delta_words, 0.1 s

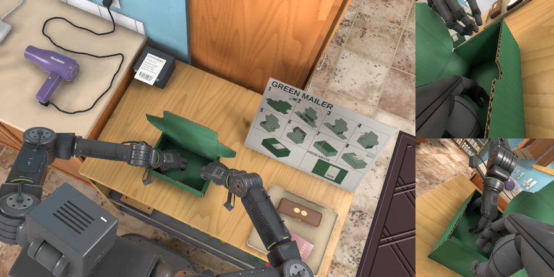R 30 1358 372, -10 99 12, -82 -15 55, 19, tips 13 21 103, 22 52 104, 6 53 104, -8 36 48, -18 34 44. L -96 1436 427, 0 100 0, -98 0 -22, 46, tips 12 -9 104, 20 -69 105, 5 -67 104, -8 -34 54, -17 -33 49. Base. Camera 2230, 2 94 35, 100 -2 0

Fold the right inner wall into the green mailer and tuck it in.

R right 29 up 15 near 7 tipnear 3 cw 11 tipleft 5 open 30t500487501i498517501m499517501r500498504l501500503 L left 3 down 11 tipleft 1 close 2t500498500i499502500m500499500r500500500l500500500 B500500500
